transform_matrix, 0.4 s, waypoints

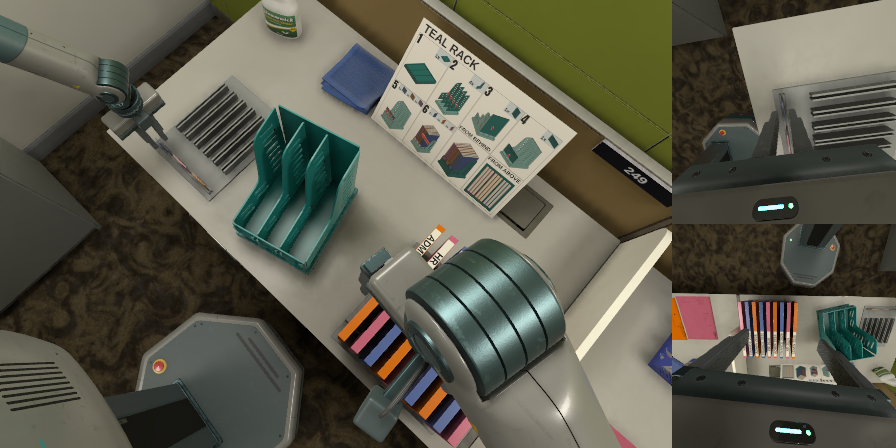R 490 -179 608, 0 0 -100, 0 100 0, 128. L 391 548 76, 0 0 -100, 99 13 0, 20. Camera 413 -141 1139, 17 21 -96, 77 -63 0
right matrix: -1.000 0.000 -0.002 0.490 0.000 1.000 -0.001 -0.179 0.002 -0.001 -1.000 0.608; gripper: 0.128
left matrix: -0.125 0.992 -0.002 0.391 0.992 0.125 -0.003 0.548 -0.003 -0.002 -1.000 0.076; gripper: 0.020

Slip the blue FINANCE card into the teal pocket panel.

right matrix: -1.000 0.000 -0.001 0.490 0.000 1.000 0.000 -0.179 0.001 0.000 -1.000 0.608
left matrix: -0.134 0.991 -0.003 0.390 0.991 0.134 -0.004 0.545 -0.004 -0.003 -1.000 0.052
